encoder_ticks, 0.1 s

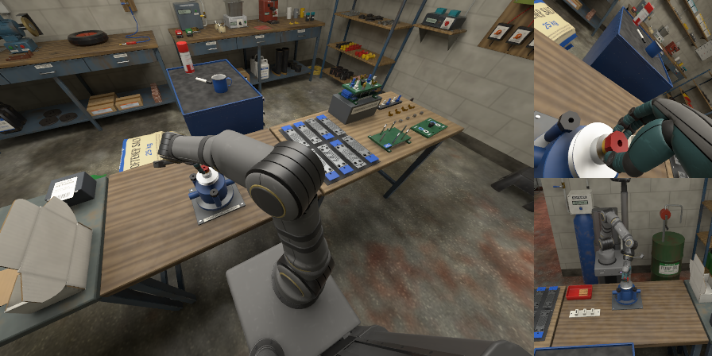R joints -22 11 7 103 -41 52 75, 493 135 185, -2 -4 -100, 90 -44 0, 22, tips 12 21 104, 20 56 105, 6 57 105. Torso joints 513. Base. Camera 7 125 659, 56 -28 -78, -45 -89 0
1802,2168,2123,3217,1579,2642,2898,22,12,21,104,20,56,105,6,57,105,513,0,0,2048

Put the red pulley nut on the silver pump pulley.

1733,2321,2093,3015,1593,2953,3226,7,14,36,100,19,48,103,5,49,103,513,0,0,2048
